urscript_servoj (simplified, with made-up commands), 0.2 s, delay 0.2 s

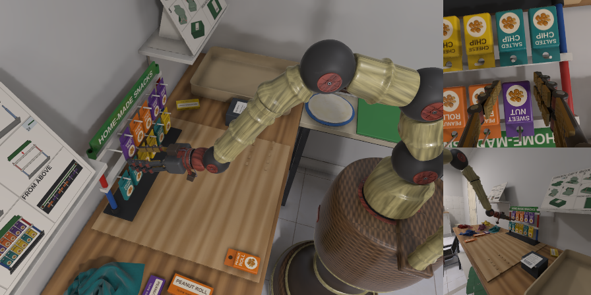R joints -9 21 46 85 14 -45 -3, 824 83 1004, 95 -1 -32, 3 100 5, 59. Torso joints 255. Base. Camera 401 652 1832, 16 -63 -76, -96 -28 2
servoj([-0.1617, 0.3689, 0.8089, 1.4805, 0.2392, -0.7815, -0.0599])
rq_move(141)
set_torso([0.255])
set_base([0.000, 0.000, 0.0000])

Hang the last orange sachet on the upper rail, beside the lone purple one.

servoj([-0.1430, 0.2131, 0.7740, 1.6298, 0.0303, -0.4437, 0.1433])
